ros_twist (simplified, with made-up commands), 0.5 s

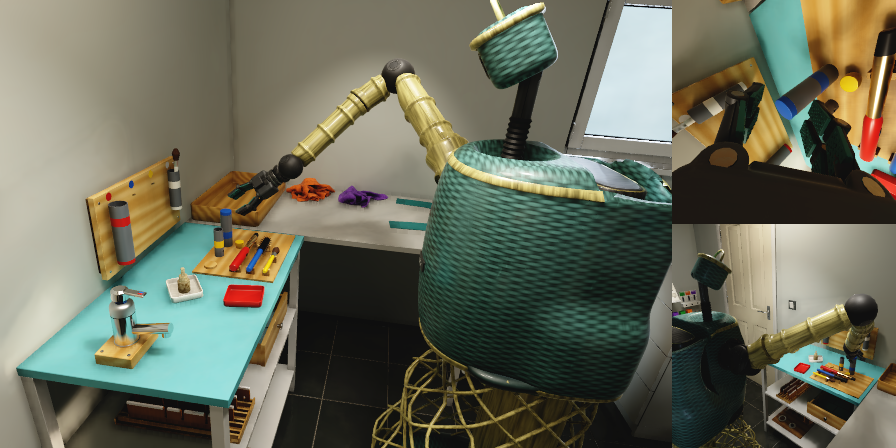R 782 -482 169, 78 11 -62, -55 59 -59, 60. Base. Camera 380 900 731, 3 -91 -40, -100 -7 7

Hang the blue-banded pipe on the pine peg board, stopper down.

twist: {linear: {x: -0.006, y: 0.012, z: -0.025}, angular: {x: 0.53, y: -0.45, z: -0.26}}
gripper: {position: 0.060}
cmd_vel: {linear: {x: 0.000, y: 0.000}, angular: {z: 0.000}}
